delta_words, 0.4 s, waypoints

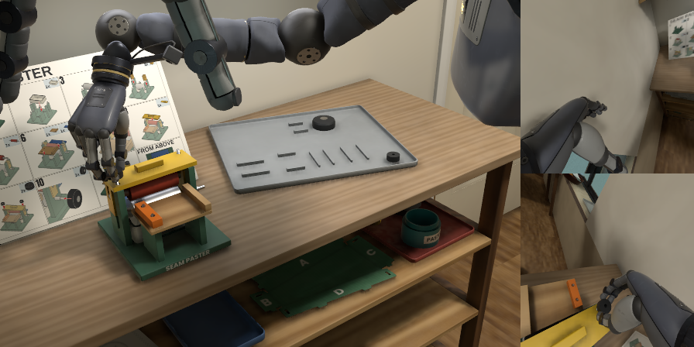R -255 458 860, 0 100 0, -28 0 -96, 20, tips 15 28 125, 24 63 126, 6 63 125, -10 43 56, -22 41 51. L -82 105 286, 0 100 0, 99 0 -12, 96, tips 15 12 123, 21 -106 124, 4 -106 125, -13 -107 122, -28 -104 102. Base. Camera 619, -2 48 88, 100 4 0

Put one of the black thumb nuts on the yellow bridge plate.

R down 4 close 15t500509498i500497499m500493497r500500500l501499501 L right 0 B500500500
